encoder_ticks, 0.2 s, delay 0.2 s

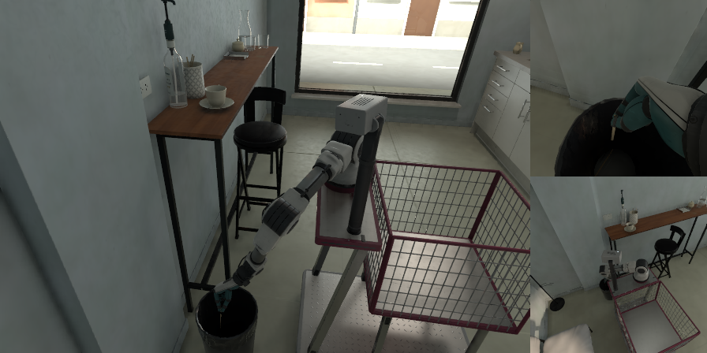R joints -60 101 -23 90 10 -50 72, 728 256 404, 5 45 -89, 100 0 6, 0, tips 15 39 125, 17 50 125, 6 45 63, -10 43 56. Camera 406 1124 1633, 13 -84 -53, -99 -16 1
1365,3197,1782,3072,2160,1484,2870,0,15,39,125,17,50,125,6,45,63,-10,43,56

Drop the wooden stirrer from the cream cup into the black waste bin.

1368,3198,1782,3072,2158,1482,2870,0,18,51,121,18,43,123,6,45,62,-10,43,56
